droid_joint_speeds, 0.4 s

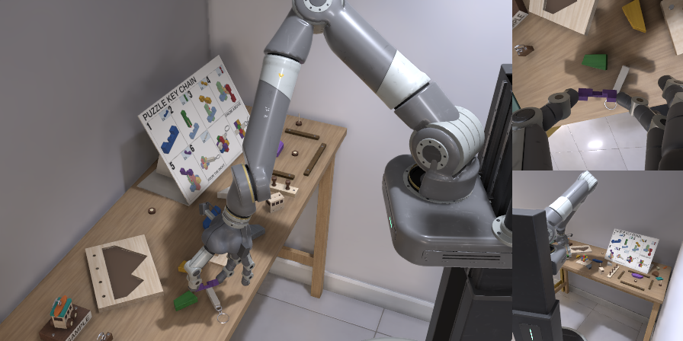R joints 39 53 51 128 80 -35 65, 556 83 98, 35 12 -93, -69 -64 -34, 55, tips 0 -41 176, 30 95 176, 0 38 178, -30 95 176. Torso joints 870. Base. Camera 408 1078 1164, 3 -80 -60, -100 -4 0

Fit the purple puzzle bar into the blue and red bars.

[0.09, -0.13, -0.06, 0.09, -0.14, 0.08, -0.67, 0.74, 0.000, 0.000, 0.000, 0.000, 0.000, 0.000, 0.000, 0.000, 0.000, 0.000, 0.000, 0.000, 0.001, 0.000, 0.000, 0.000]
